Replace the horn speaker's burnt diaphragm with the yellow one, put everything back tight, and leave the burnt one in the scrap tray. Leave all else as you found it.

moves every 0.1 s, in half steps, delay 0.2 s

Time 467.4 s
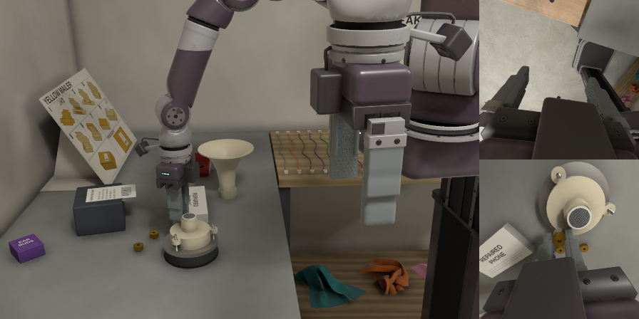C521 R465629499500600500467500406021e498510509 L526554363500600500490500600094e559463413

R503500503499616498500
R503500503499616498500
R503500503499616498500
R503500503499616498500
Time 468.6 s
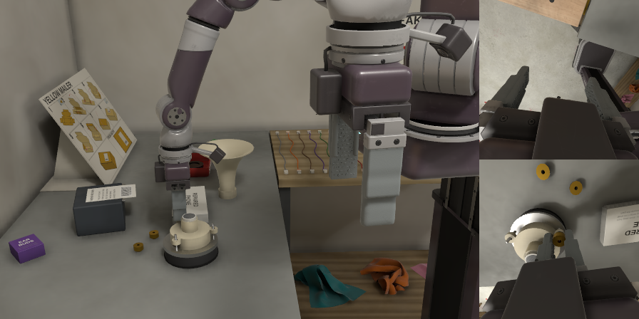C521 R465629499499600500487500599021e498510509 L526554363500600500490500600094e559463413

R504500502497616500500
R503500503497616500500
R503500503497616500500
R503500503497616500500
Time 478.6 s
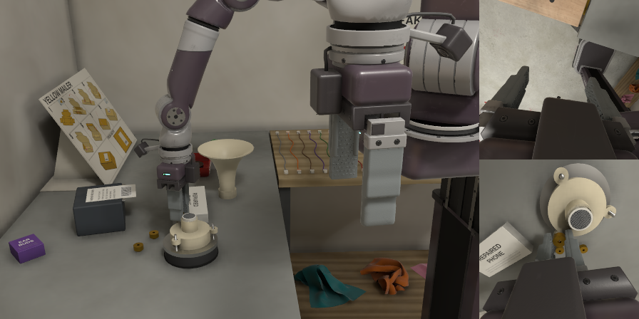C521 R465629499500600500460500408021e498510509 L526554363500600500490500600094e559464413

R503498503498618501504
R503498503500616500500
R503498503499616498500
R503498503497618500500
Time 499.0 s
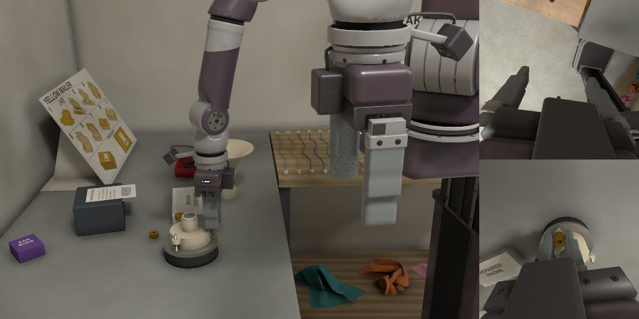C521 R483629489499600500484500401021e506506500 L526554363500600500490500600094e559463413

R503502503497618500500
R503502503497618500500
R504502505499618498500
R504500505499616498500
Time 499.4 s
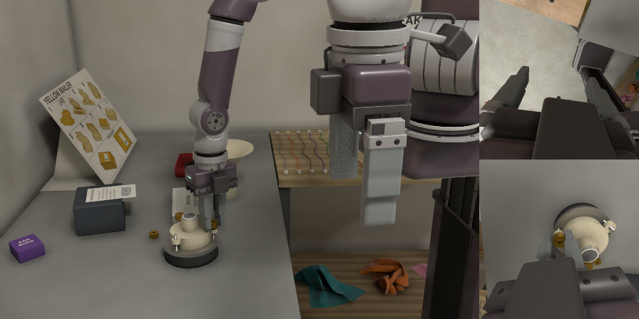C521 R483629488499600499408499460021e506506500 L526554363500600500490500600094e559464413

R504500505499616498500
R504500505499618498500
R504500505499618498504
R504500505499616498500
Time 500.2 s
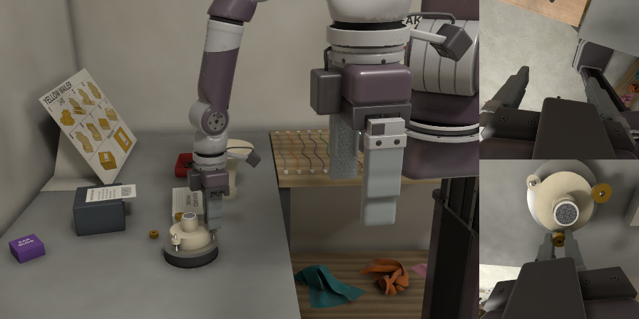C521 R483629489499600500480500598020e505506500 L526554363500600500490500600094e559463413

R504500505497618500500
R504500505497618500500
R504500505497616500500
R504500505497618500500
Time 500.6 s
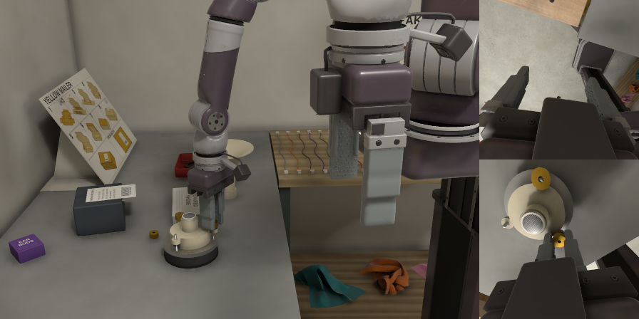C521 R483629489499600500555500583020e505506500 L526554363500600500490500600094e559463413

R504500505497618500500
R504500505499616498500
R504500505499618498500
R504500505499618498500
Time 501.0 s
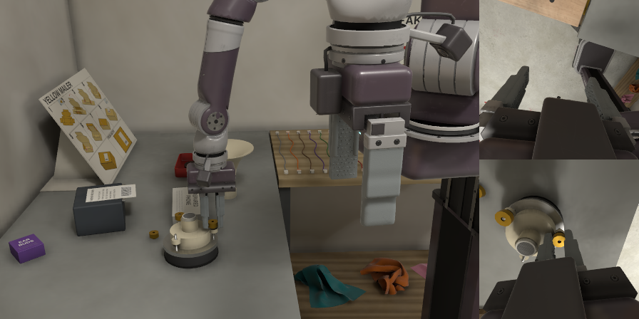C521 R483629489500600500600500498020e505506500 L526554363500600500490500600094e559463413

R503500503499608498500
R503500503500568500500
R503500503500524500500
hold
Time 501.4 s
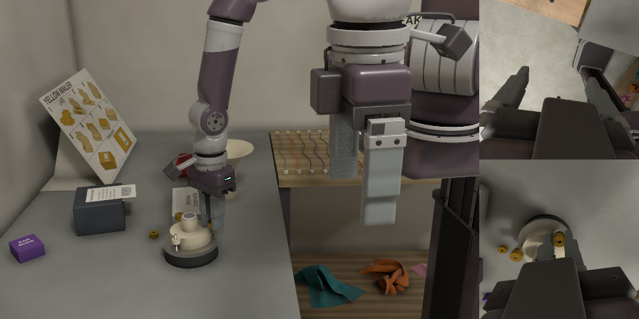C521 R483629489500600500568500426020e505506500 L526554363500600500490500600094e559463413

hold
R503500503500450500510
R503500503500400500508
R503498503501384502500
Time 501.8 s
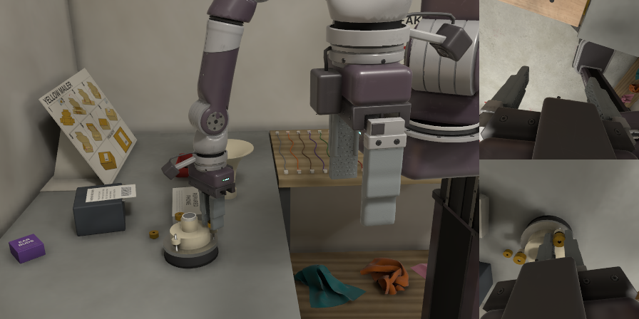C521 R483629489500600500564500423020e505506500 L526554363500600500490500600094e559463413

R501498502501384502500
R501498502500384500500
R501498502500384500500
R501498502501384502500
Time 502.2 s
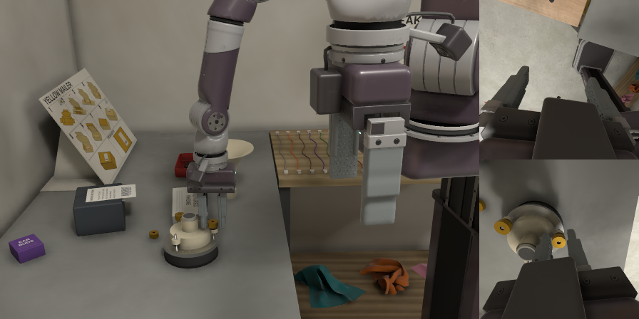C521 R483629489500600500600500494028e505506500 L526554363500600500490500600094e559464413

R501498502501382502500
R501498502501382502500
R501498502500384500500
R503498503502384499500
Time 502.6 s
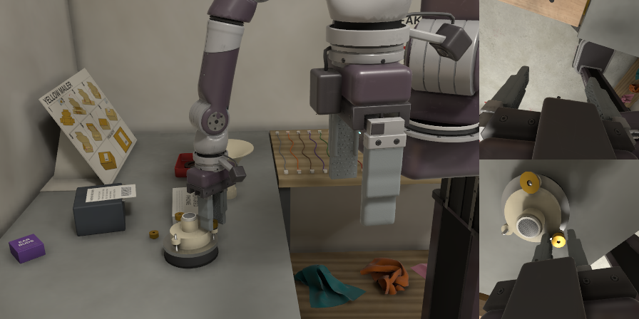C521 R483629489500600500558500582028e505506500 L526554363500600500490500600094e559464413

R501500502501384502500
R501500502501384502500
R503498503501384502500
R503498503501384502500
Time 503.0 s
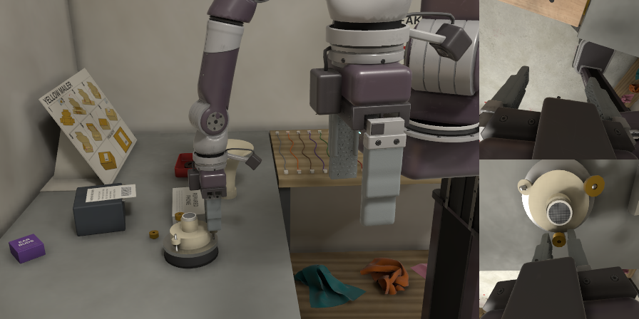C521 R483629489500600500484500599028e505506500 L526554363500600500490500600094e559464413

R501498502501382502500
R501498502503382500500
R501498502503384500500
R501498502500384500500
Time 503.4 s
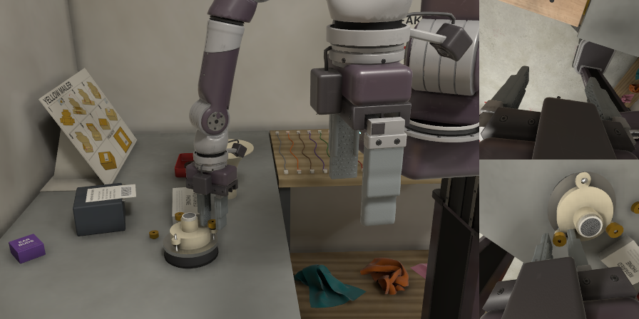C521 R483629489500600500408500539028e505506500 L526554363500600500490500600094e559464413

R503498503500384500500
R503498503501384502500
R501498502501384502500
R501498502501384502500
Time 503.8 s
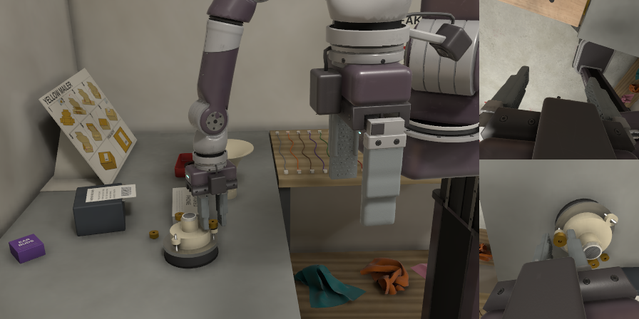C521 R483629489500600500412500453028e505506500 L526554363500600500490500600094e559464413

R501498502500384500500
R501498502500382500500
R503500503501400502487
R503498503498482501500
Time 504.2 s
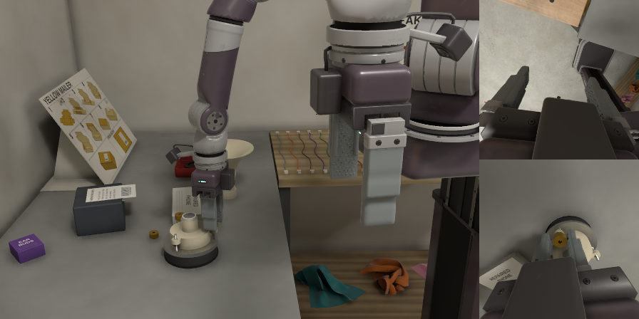C521 R483629489500600500471500404028e505506500 L526554363500600500490500600094e559464413

R503498503497570500500
R501498502500612500500
R501498502500620500494
R503498503497618500500
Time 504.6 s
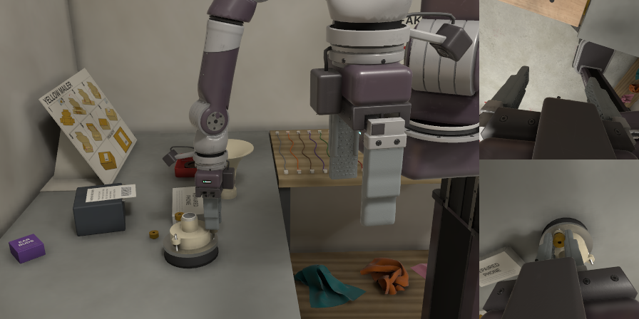C521 R483629489500600500476500403020e505506500 L526554363500600500490500600094e559464413

R503498503497616500500
R503498503499616498500
R503498503499618498500
R504498505499618498500
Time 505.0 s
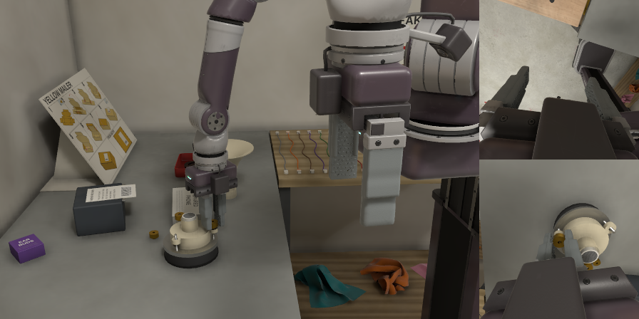C521 R483629488500600500409500459020e505506500 L526554363500600500490500600094e559463413

R504498505499616498500
R504498505499616498500
R504498505499618498500
R504498505499618498500
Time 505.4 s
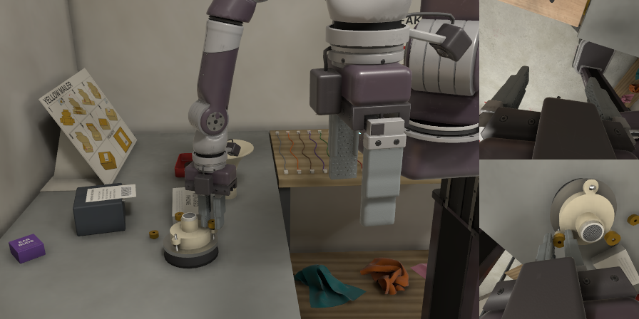C521 R483629488500600500411500545020e505506500 L526554363500600500490500600094e559463413

R505498503499616498500
R505498503499616498500
R505498503497616500500
R505498503497618500500
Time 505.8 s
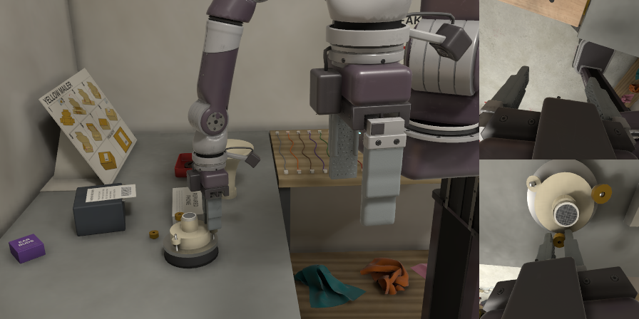C521 R483629489500600500480500598020e505506500 L526554363500600500490500600094e559463413

R505498503497616500500
R504498502496616498500
R506498501496618498500
R504498502499618498500
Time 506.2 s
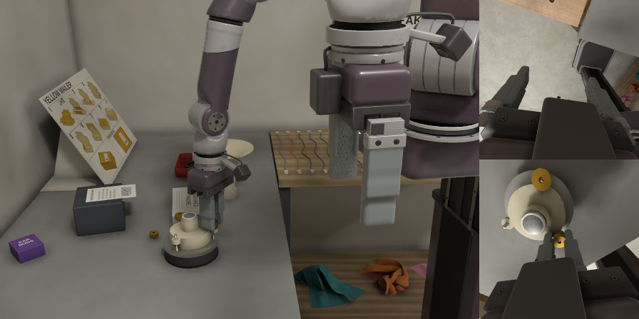C521 R483629489499600500563500577020e505506499 L526554363500600500490500600094e559463413

R504498502499616498500
R504498502497616500500
R503498500497616500500
R503498500499616498500
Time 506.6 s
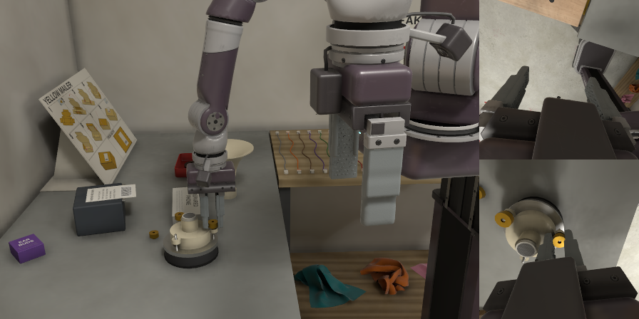C521 R483629489500600500600500498020e505506500 L526554363500600500490500600094e559463413

R503498500499608498500
R503498500500568500500
hold
hold
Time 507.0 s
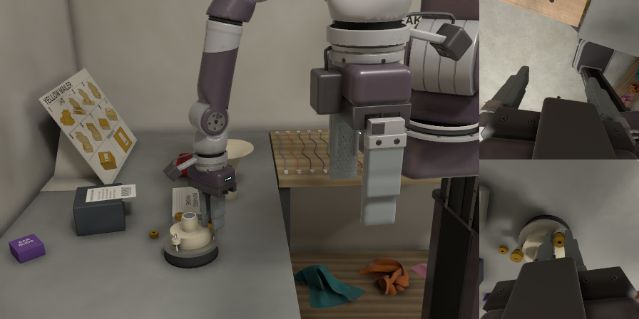C521 R483629489500600500567500426020e505506499 L526554363500600500490500600094e559464413

R501498502500500500500
R501498502500492500510
R501498502500450500508
R501498502500406500500
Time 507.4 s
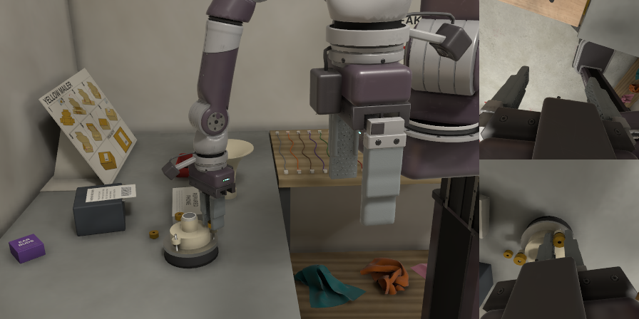C521 R483629489500600500564500424020e505506499 L526554363500600500490500600094e559464413

R501498502500386500500
R501498502501384502500
R501498502501384502500
R501498502500382500500
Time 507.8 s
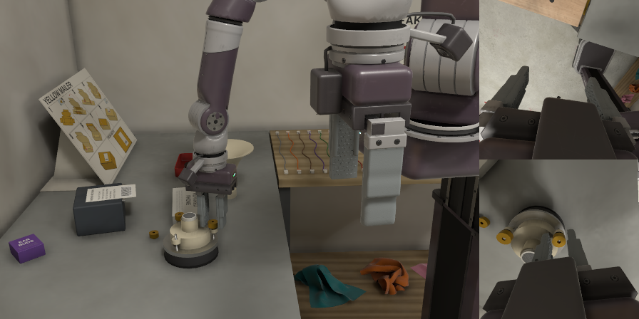C521 R483629489500600500596500472028e505506499 L526554363500600500490500600094e559464413

R501500502500382500500
R501500502500384500500
R503498503501384502500
R503498503501384502500
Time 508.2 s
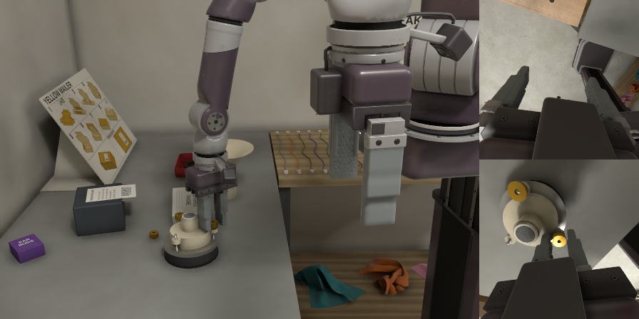C521 R483629489500600500575500567028e505506499 L526554363500600500490500600094e559464413

R501498502500384500500
R501498502500384500500
R501498502501384502500
R503498503501382502500
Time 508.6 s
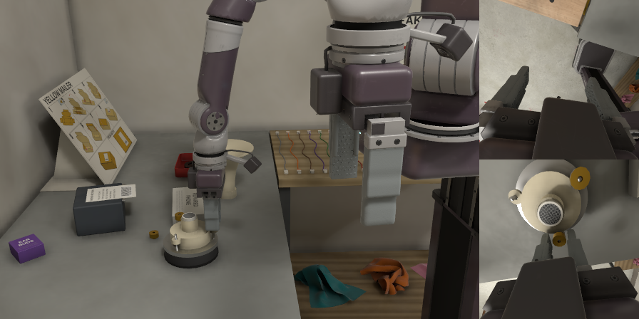C521 R483629489500600499495501600028e505506500 L526554363500600500490500600094e559464413

R503500503501382502500
R503500503501384502500
R503498503501384502500
R501498502501384502500
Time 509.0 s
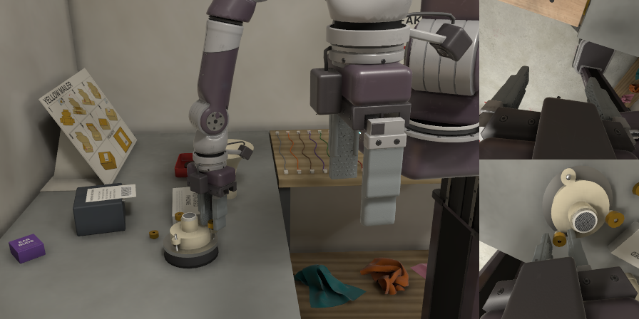C521 R483629489500600499419500558028e505506500 L526554363500600500490500600094e559464413

R501498502503384500500
R501498502501382502500
R501498502501382502500
R503500503501384502500
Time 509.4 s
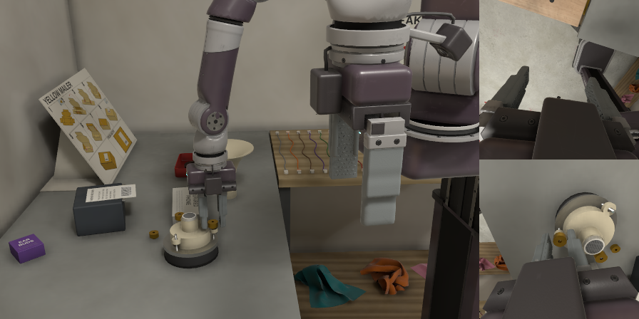C521 R483629489500600500404500473028e505506500 L526554363500600500490500600094e559464413

R501500502500384500500
R501498502500384500500
R501498502501384502500
R503498503501400502487
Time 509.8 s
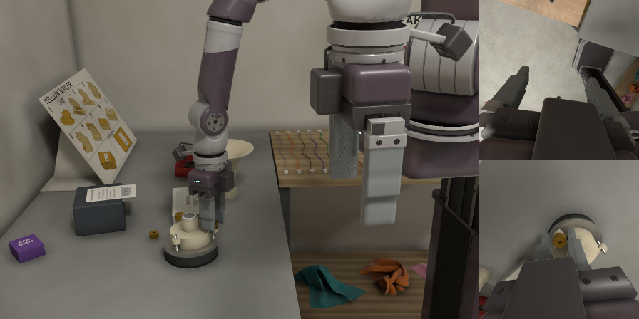C521 R483629489500600500461500408028e505506500 L526554363500600500490500600094e559464413

R501498502498482501500
R501498502498572501500
R501498502500610500500
R501498502499618498494
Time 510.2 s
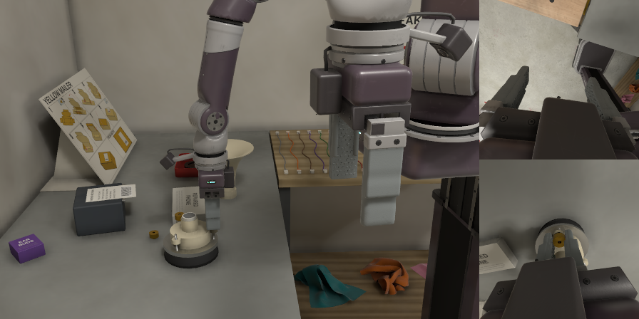C521 R483629489500600500497500400020e505506500 L526554363500600500490500600094e559464413

R503498503497618500500
R503498503497616500500
R503498503499616498500
R503498503499618498500
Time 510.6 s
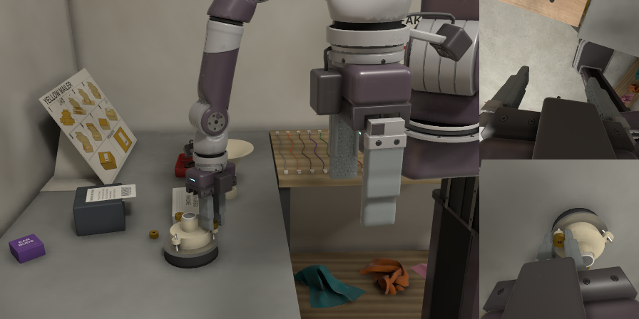C521 R483629489500600500420500440020e505506500 L526554363500600500490500600094e559464413

R503498503499618498500
R503498503499616498500
R503498503499616498500
R504498502499616498500
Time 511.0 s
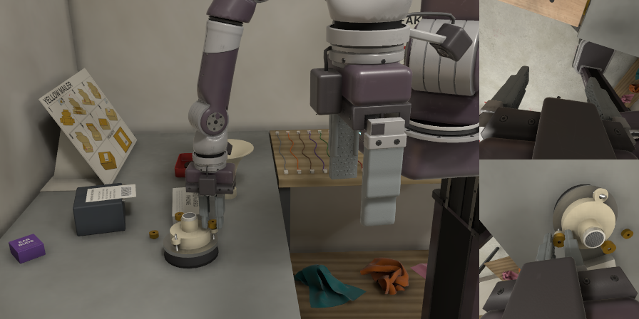C521 R483629489500600500401500514020e505506500 L526554363500600500490500600094e559463413

R504498502497618500500
R504498502497616500500
R504498502499616498500
R504498502499616498500
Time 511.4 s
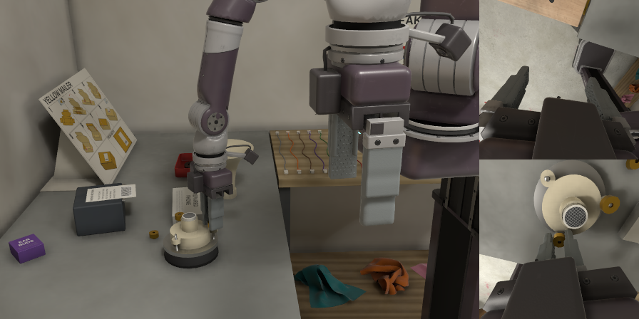C521 R483629489499600500459500591020e505506499 L526554363500600500490500600094e559463413

R504498502496618498500
R504498502496618498500
R504498502497616500500
R504498502497616500500
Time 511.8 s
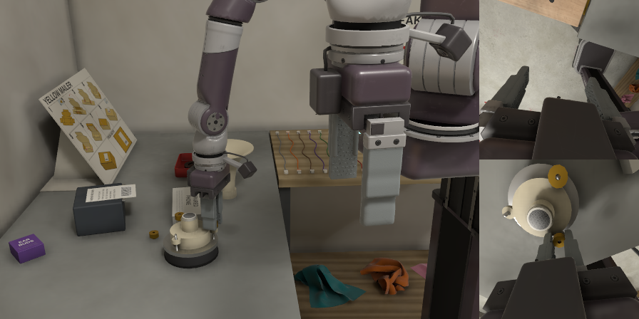C521 R483629489500600500545500589020e505506499 L526554363500600500490500600094e559463413

R504498502497618500500
R504498502497618500500
R503498500499616498500
R503498500499616498500
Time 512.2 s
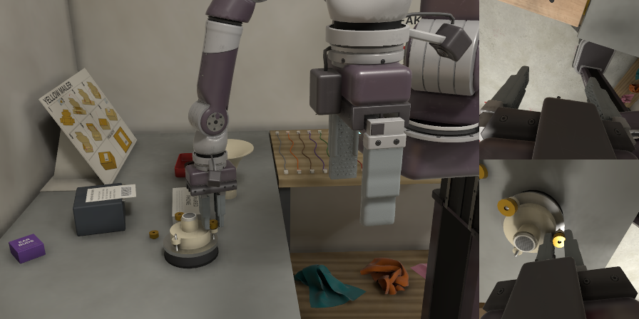C521 R483629489500600500598500520020e505506500 L526554363500600500490500600094e559463413

R503498500497618500500
R503498500497608500500
R503498500499568498500
hold
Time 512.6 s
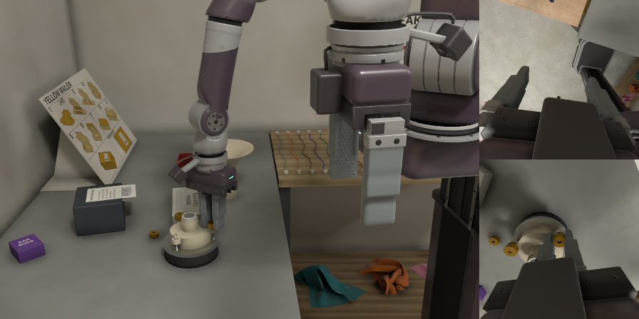C521 R483629489500600500578500437020e505506499 L526554363500600500490500600094e559463413

R503498500500504500500
hold
hold
R503498500500450500510
R503498500500400500508
